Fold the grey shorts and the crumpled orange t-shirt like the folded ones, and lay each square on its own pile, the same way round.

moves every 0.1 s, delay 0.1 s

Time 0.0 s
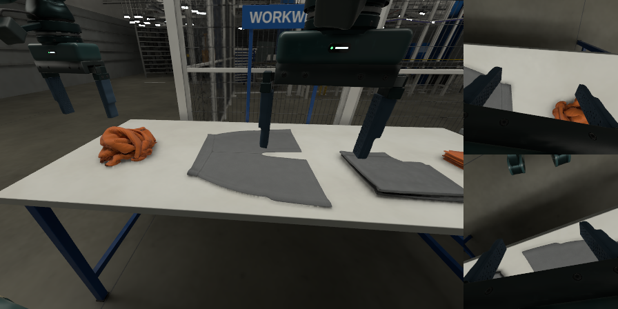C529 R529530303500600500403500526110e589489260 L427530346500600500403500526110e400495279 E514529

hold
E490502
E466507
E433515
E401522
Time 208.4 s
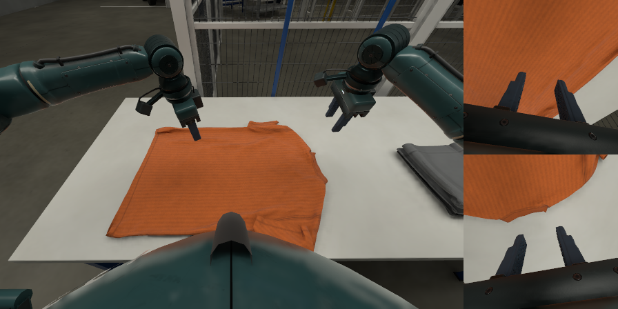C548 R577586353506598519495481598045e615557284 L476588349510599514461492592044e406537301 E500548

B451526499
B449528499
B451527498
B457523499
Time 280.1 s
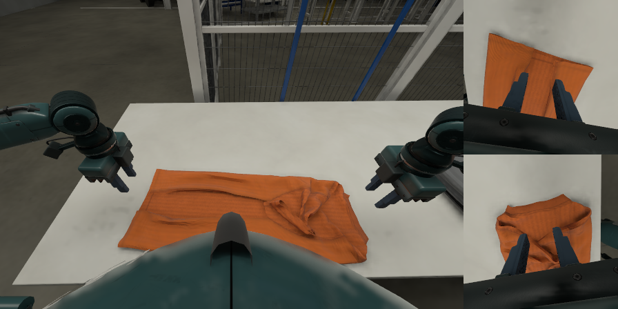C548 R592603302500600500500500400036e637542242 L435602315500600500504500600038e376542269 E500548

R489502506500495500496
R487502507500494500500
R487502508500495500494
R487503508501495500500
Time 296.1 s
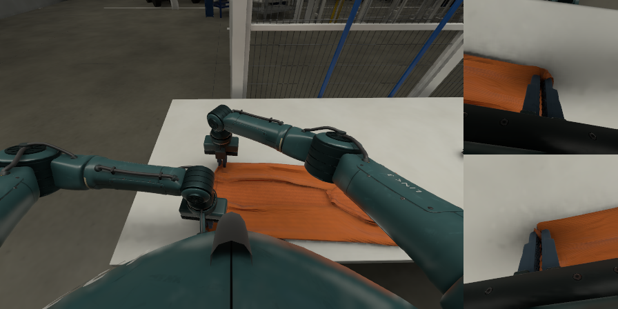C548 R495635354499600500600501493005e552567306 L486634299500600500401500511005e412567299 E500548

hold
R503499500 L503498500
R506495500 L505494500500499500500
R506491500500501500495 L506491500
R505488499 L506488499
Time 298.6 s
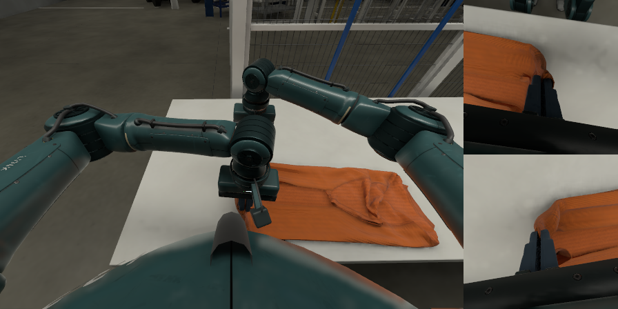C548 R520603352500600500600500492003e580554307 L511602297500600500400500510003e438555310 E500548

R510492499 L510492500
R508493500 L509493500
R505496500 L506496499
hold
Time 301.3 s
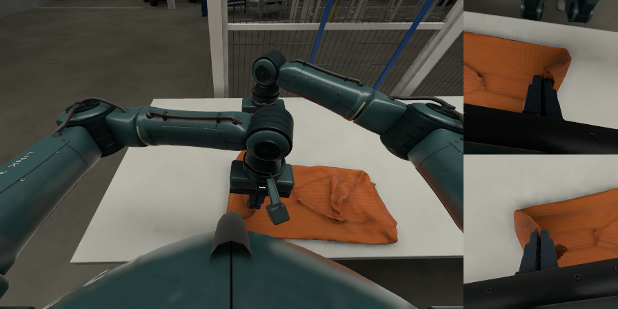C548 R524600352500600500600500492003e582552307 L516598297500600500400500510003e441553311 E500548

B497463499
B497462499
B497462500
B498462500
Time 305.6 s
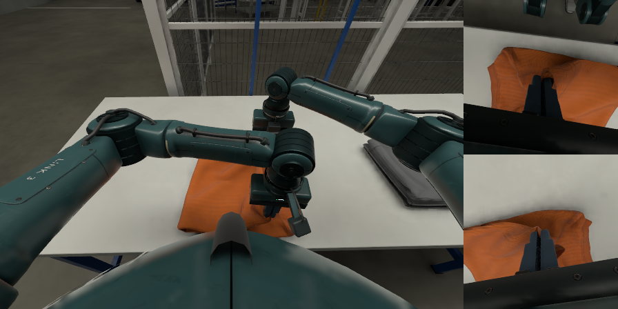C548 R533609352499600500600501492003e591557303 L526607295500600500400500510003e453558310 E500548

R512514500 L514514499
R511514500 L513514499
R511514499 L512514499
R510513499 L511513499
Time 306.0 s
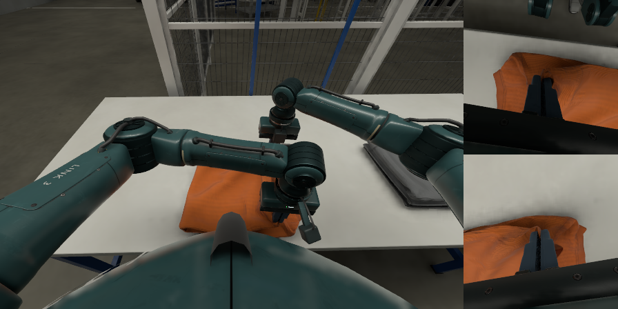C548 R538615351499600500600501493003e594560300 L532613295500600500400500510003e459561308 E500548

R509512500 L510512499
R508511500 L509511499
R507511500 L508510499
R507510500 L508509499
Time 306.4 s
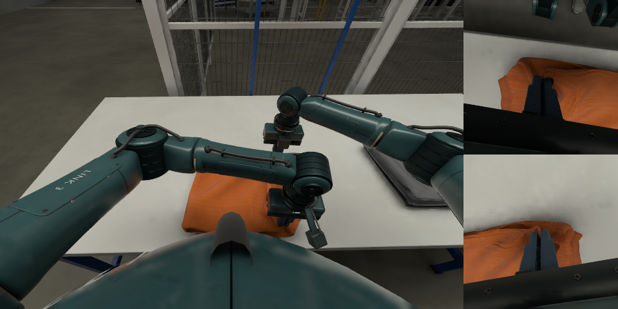C548 R543621351499600500600501493003e596562298 L537620294500600500400500510003e463564306 E500548

R506508500 L507508499
R504505500 L504505499
hold
hold
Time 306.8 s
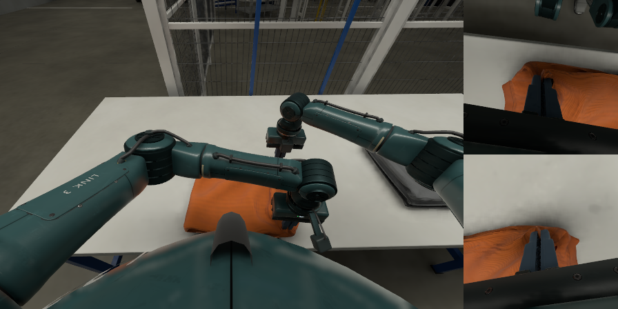C548 R545625351499600500600501493003e598563297 L540623294500600500400500510003e466565305 E500548

hold
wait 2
R500502500 L501502500
R501505500 L502505500
R503507500 L502507500
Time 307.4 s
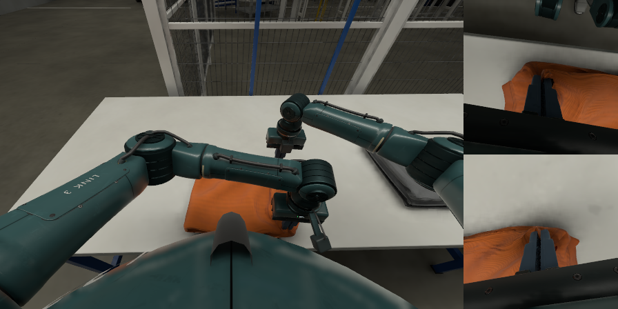C548 R545625351499600500600501493003e598563297 L540624294500600500400500510003e466565305 E500548

R503508500 L503508500
R503508500 L503508499
R503508499 L503508499
R503508499 L503507500
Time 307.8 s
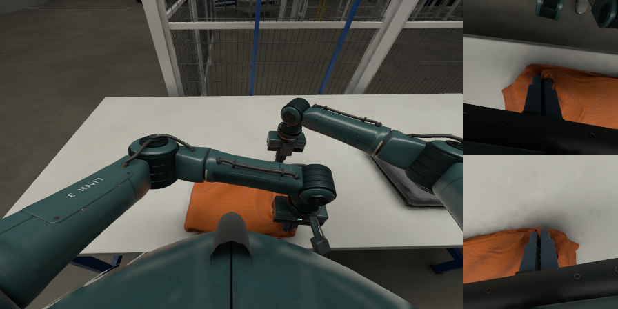C548 R546628351499600500600501493003e598565297 L541627294500600500400500510003e467567304 E500548

R503506500 L503506500
R502503500
hold
hold
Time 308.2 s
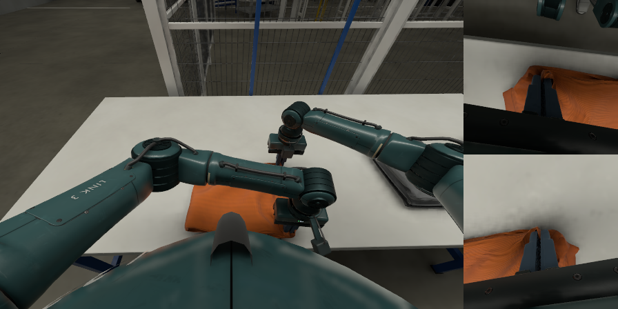C548 R547631350499600500600501493003e598566296 L542629294500600500400500510003e468568303 E500548

hold
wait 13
R500501500500500499510 L500500500500500500510
R501501500500500499505 L500500500500500500506
R501500501500500500509 L501500500500500500505
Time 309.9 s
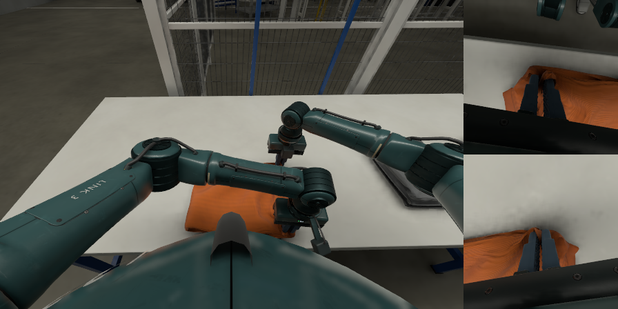C548 R547631350500600500600500493008e598566296 L542629294500600500400500510013e468568303 E500548

R502500500 L502500500
R502500500500500500514 L503500499500500500510
R503500500 L503500499
R504500500500500500508 L504501500500499500508
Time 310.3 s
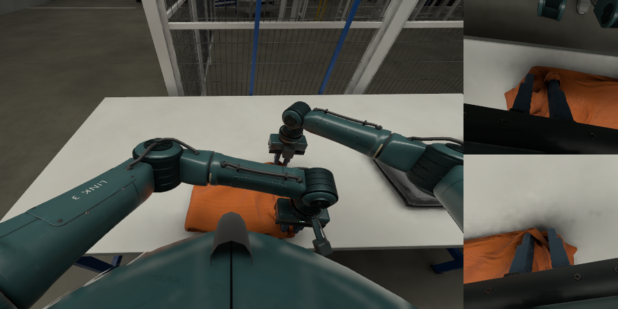C548 R548631350500600500600500493022e598566296 L543629294500600500400500510022e469568303 E500548

R505500499 L505501500
R508500499 L508500499500500500503e508496499
R514500499 L514499499
R519500499500500500505 L519499499
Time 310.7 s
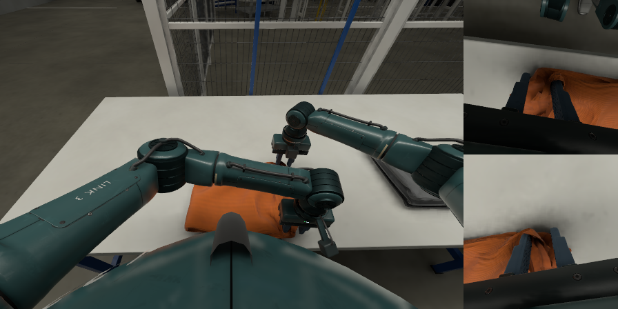C548 R551631350500600500600500493030e600565295 L546629293500600500400500509033e471567302 E500548

R519499499 L520499499
R515495500e510493495 L516495500500500499504
R509485501e508489498 L509485501
R505477502500500500505 L504477502501500500503
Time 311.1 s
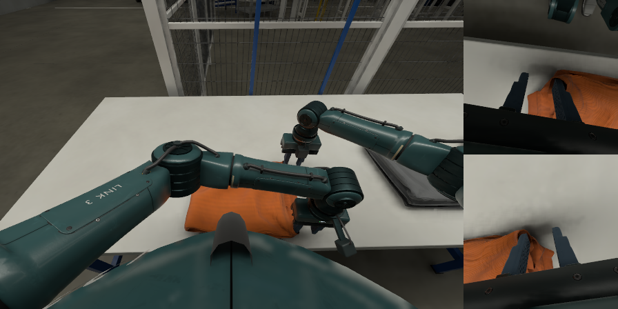C548 R559629350500600500600500493035e605564292 L553627293500600499400500509037e478567299 E500548

R501476502 L501476502
R497477502500500500503 L497478503500500500504
R491478503 L491479505
R484479504500500500503 L486479506500500500503
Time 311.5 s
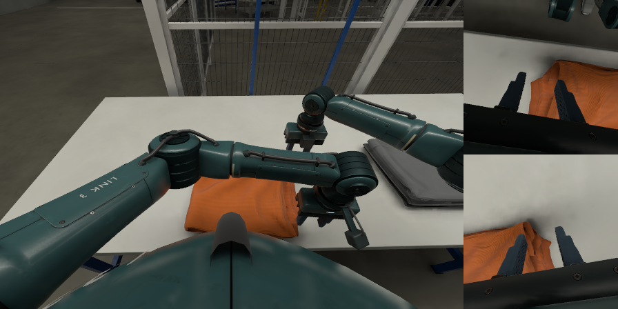C548 R558618351500600500600500493043e606559293 L553617294500600500400500509044e479562301 E500548

R479480504 L480479506
R475480504500500500504 L476481506499500500503
R471482503 L473483507e475491511
R470484504500500500504 L471484506500500501504
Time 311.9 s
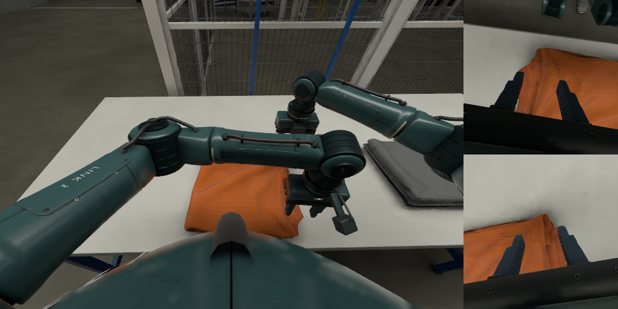C548 R549609353500600500600500493050e601557297 L544608297501600500400501509050e471559305 E500548

R471488503 L470488505
R471491502 L470492504
R474495502 L471495502
R477498502 L472498501
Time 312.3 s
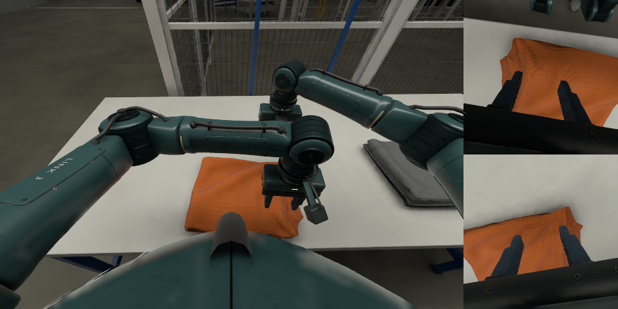C548 R536605354500600500600500493054e592555303 L531603299500600500400500509054e459557309 E500548

R479500501 L474500501
R479501501500500500503 L474501500499500500503
R480500501 L474500500
R480500501 L474500500500500500500
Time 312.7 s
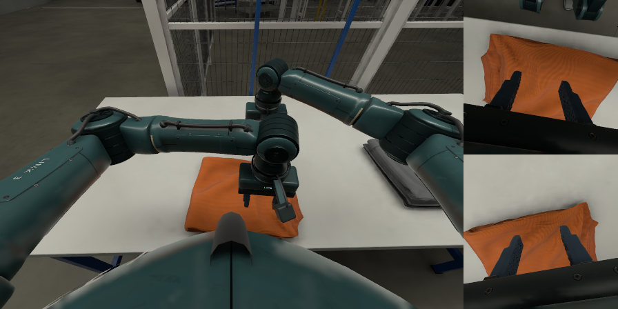C548 R526605355500600500600500493057e584555306 L519603300500600500400500509057e447557310 E500548

R481500500 L474501500
R482501500 L475501500
R483501501 L475501500
R483501501 L475501500e475497496
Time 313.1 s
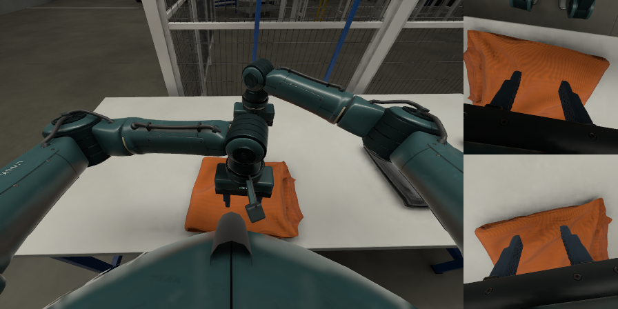C548 R518605355500600500600500493057e577555308 L508603300500600500400500509057e435558309 E500548

R484501500 L476501501
R485501500 L477501501
R486502501 L477502500
R486502500 L478502500500500500503
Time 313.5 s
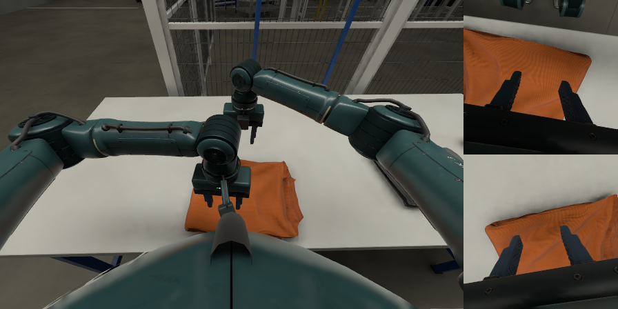C548 R511605355500600500600500493057e571555309 L497604300500600500400500509057e424557307 E500548

R486502500 L478502500
R488502500e489497502 L479502500
R488502500 L480502500
R489502500500500500503 L481502500
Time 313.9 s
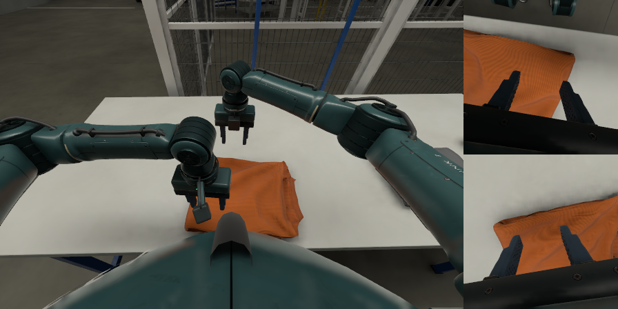C548 R505606356500600500600500493057e566554310 L487605300501600500400500509060e414557303 E500548

R489502500 L481502500
R490502500 L481502500
R490503500 L482503500
R491503500 L482503500
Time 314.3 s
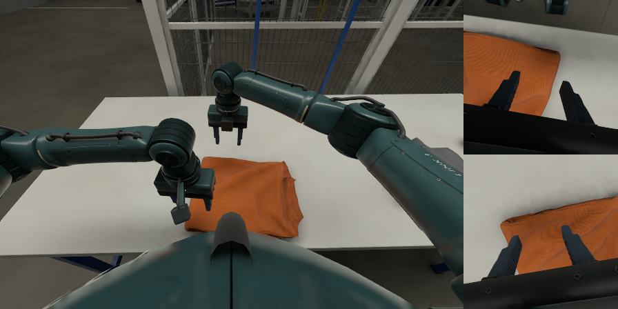C548 R501607356500600500600500493060e561554310 L480605300500600500400500509060e405557299 E500548

R491503500 L482503500
R492502500 L485502500
L492501500
R499501500
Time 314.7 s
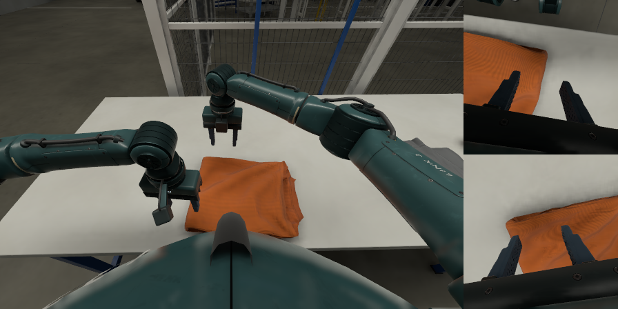C548 R497608356500600500600500493060e557555310 L472607300500600500400500509060e398557294 E500548

hold
hold
B500501500
B500506500
B501514500
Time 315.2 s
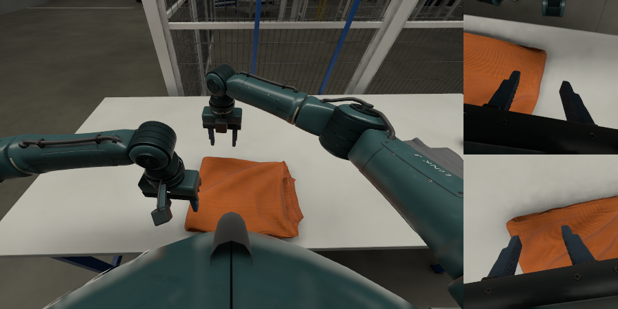C548 R497608356500600500600500493060e557555310 L472607300500600500400500509060e397556293 E500548

B502522500
B502527500
B502529500
B502527500
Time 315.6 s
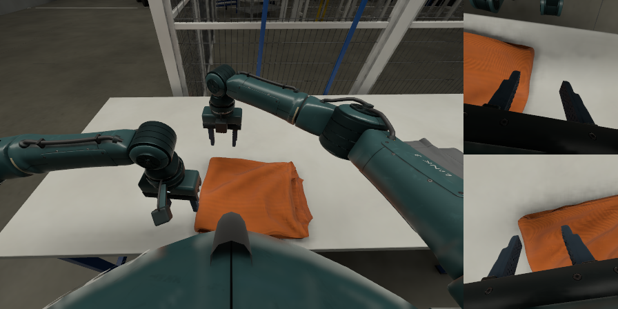C548 R497608356500600500600500493060e555555310 L472607300500600500400500509060e396556293 E500548

B501521500
B501514500
hold
hold
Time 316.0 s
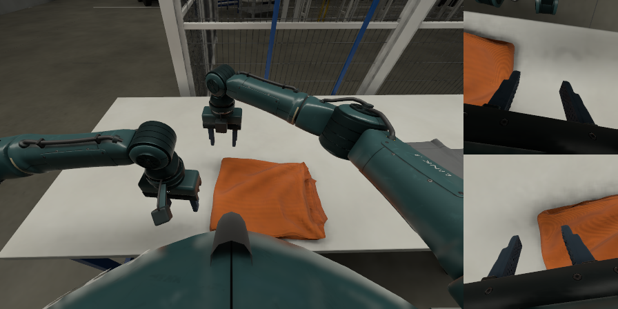C548 R497608356500600500600500493060e557555310 L472607300500600500400500509060e397556293 E500548

hold
hold
hold
hold
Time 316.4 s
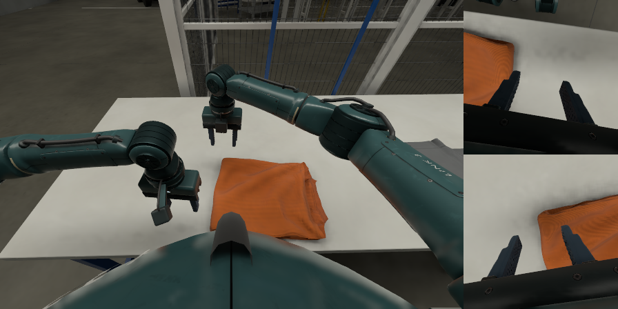C548 R497608356500600500600500493060e557555310 L472607300500600500400500509060e397556293 E500548

L500500500
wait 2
R500502499500500500497 L507502500500500500497
R499503498500500500495 L514504500500500500495
R500505498500501500500 L518506499
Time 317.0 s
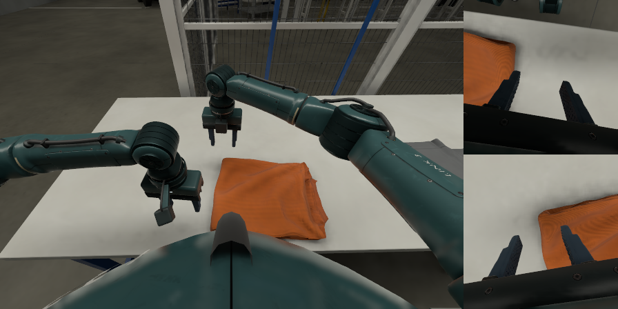C548 R497609355500600500600500493055e557555310 L474607300500600500400500509060e398557294 E500548

R499507498500501500496 L518507499
R499510498 L518510499
R500511498500501500496 L518512500500501500492
R500513498 L518513500
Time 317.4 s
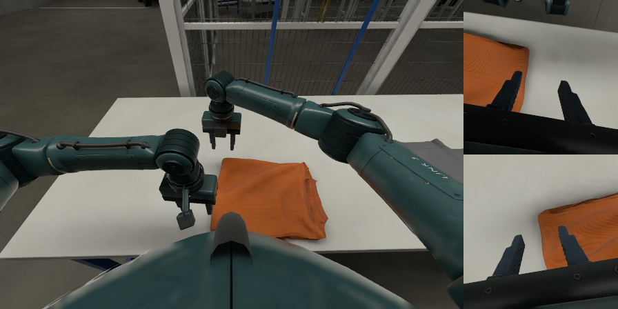C548 R497612354500600500600500492047e557557310 L482611300500600500400500510051e406560298 E500548

R500515499500501500496 L516514500500500500497
R500516499 L513516499
R500516500500501500500 L510516500
R500517500 L508516500
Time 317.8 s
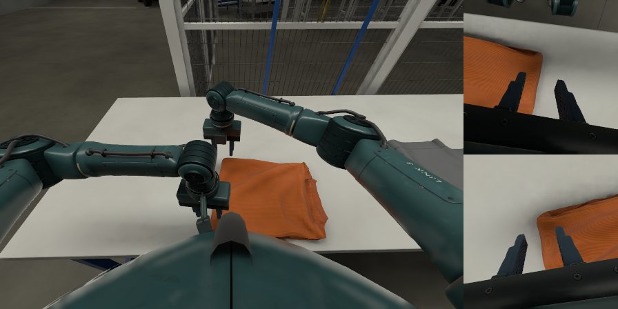C548 R497619354500600500600500490043e557560309 L488618300500600500400500510044e413564301 E500548

R500516500500500500497 L506516500500501500496
R500516500 L504515500
R500515500 L502514499
R501508500 L501508500
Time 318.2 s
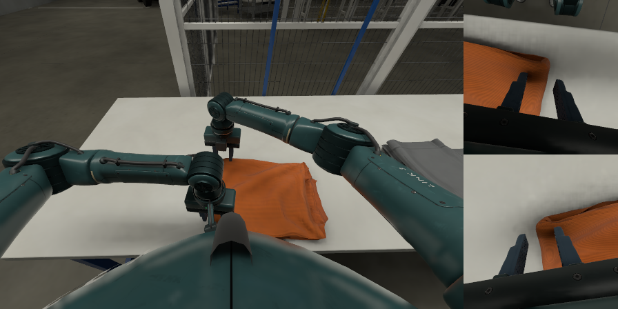C548 R497626354500600500599500490040e555563308 L491624300500600500401500511040e416568301 E500548

R500502500
hold
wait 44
R501503498 L499503499
R502506496 L498506499
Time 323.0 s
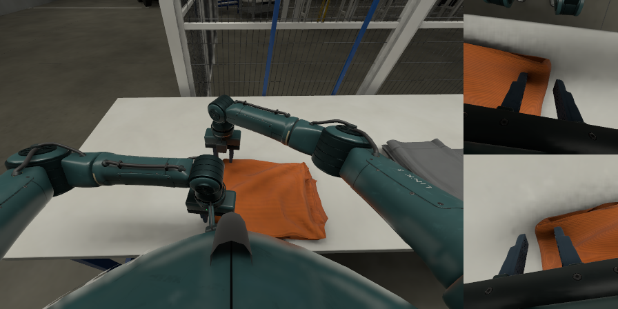C548 R497628354500600500599500490040e555564307 L491626300500600500401500511040e416569300 E500548

R502509496 L498509499
R502510497 L499510499
R501510498 L499510499
R500510499 L500510500e499502499
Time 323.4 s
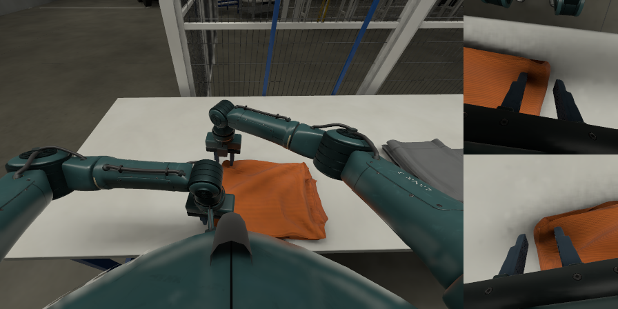C548 R498631352500600500599500490040e556566307 L490630299500600500401500511040e416571299 E500548

R500510500 L500510500e499502499
R500508500 L500508500e500502499
R500506500 L500505500
hold
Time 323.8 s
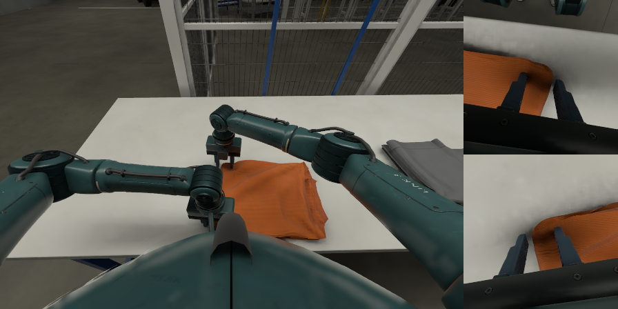C548 R498634352500600500599500490040e556568306 L490633299500600500401500511040e416572299 E500548

hold
R501505500
R501505500500500500494 L499504500500500500494
L500504500
R501505500500500501490 L500504500500500501491
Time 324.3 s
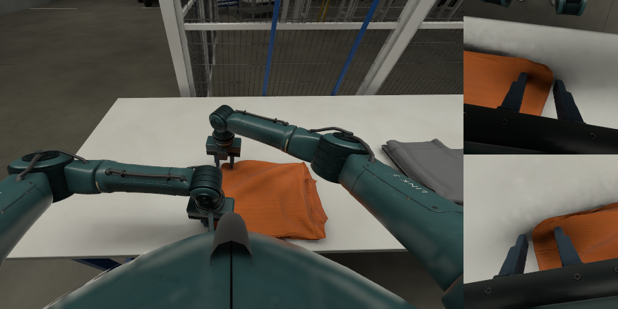C548 R498634353501600500600499490037e555568306 L490633299501600500401501511037e415572299 E500548

R501505500 L500504501
R501505500499500501490 L499504501499499501490
R501505500499500500490 L499504501499499501490
R500505500500500501494 L499504501500500501493
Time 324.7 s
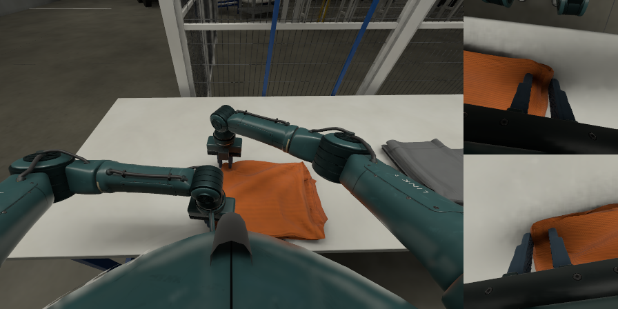C548 R498634353500600500600500490020e556568306 L491633299501600500401501510021e416572299 E500548

hold
R501506500500501500493 L500504500500500501491
L500504500500500501491
R502505500500500500495 L500504500500500501494
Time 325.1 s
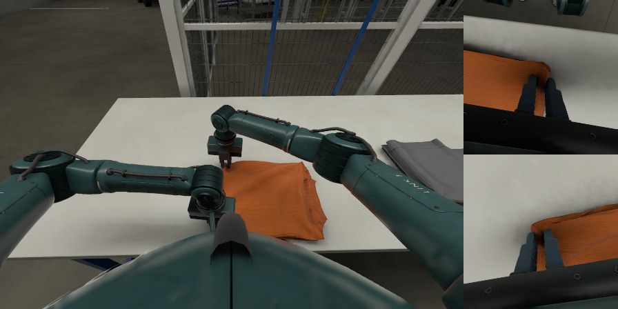C548 R498634353500600500600500490012e556568306 L491633300501600500401501510014e416572299 E500548

R502505500500500500495 L500505500499500501494
R503506500 L500505500499500501495
R503506500499500500500
L499505499
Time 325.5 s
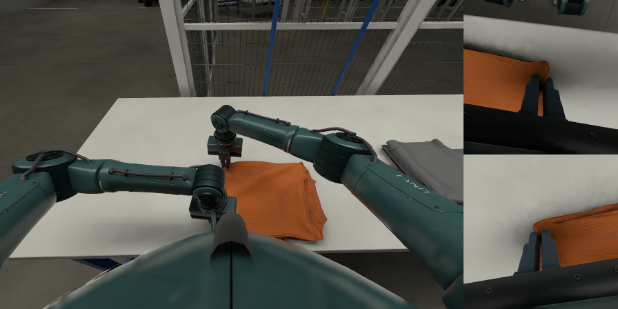C548 R498634353500600501599500490005e557568306 L492633300501600500401501510008e417572299 E500548

R503506500500500500490
hold
hold
hold
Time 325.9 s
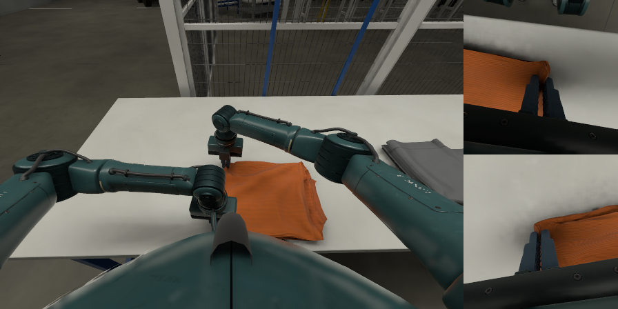C548 R499634353499600501600501490004e557568306 L492633300501600500401501511008e417572299 E500548

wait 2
R503502500 L500501499
R505498500 L501497499
R505494500 L503493499
R505491499 L504490499
